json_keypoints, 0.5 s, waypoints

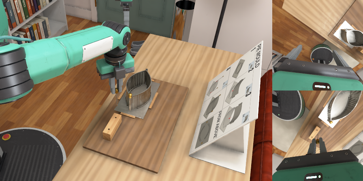R 576 -164 993, 0 -2 -100, 93 36 -1, 13. L 620 231 1049, 0 0 -100, 0 -100 0, 110. Camera 585 -865 1637, 6 73 -68, 100 -6 3
{"right": {"points": [576.0, -161.8, 1113.5, 560.8, -169.9, 993.6, 591.3, -158.1, 993.4]}, "left": {"points": [620.2, 230.8, 1169.3, 620.6, 165.7, 1049.3, 620.3, 295.7, 1049.2]}}

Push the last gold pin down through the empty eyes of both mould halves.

{"right": {"points": [668.2, 7.7, 1133.4, 659.9, 3.8, 1013.4, 678.6, 11.1, 1013.5]}, "left": {"points": [620.3, 230.3, 1169.3, 620.7, 165.3, 1049.3, 620.5, 295.3, 1049.3]}}
